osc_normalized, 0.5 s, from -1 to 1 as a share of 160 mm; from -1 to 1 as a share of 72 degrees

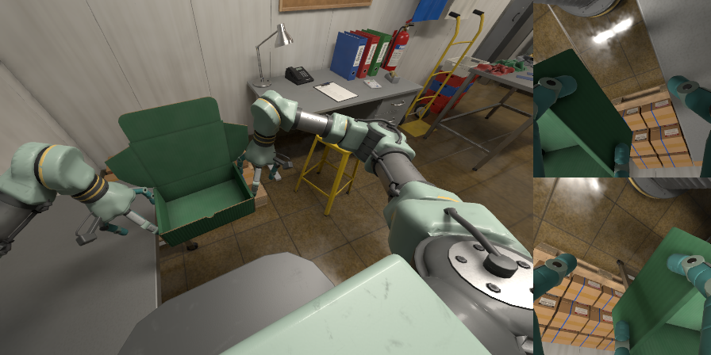R 487 -172 174, 0 20 -98, -3 98 20, 103, tips 0 -59 146, 51 30 147, -52 30 147. L 477 163 174, 1 -21 -98, -3 98 -21, 104, tips 0 60 147, 52 -30 147, -52 -30 147. Base. Camera 96 -30 648, 60 -28 -75, -42 -91 0

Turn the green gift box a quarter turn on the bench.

[0.006, -0.011, -0.005, 0.000, 0.000, 0.000, -0.62, 0.000, 0.000, 0.000, 0.005, -0.001, -0.007, -0.001, 0.000, -0.007, 0.006, -0.011, -0.001, 0.000, 0.000, 0.000, -0.62, 0.000, 0.000, 0.000, 0.000, 0.000, 0.000, 0.000, 0.000, 0.000, -0.025, 0.081, -0.028]
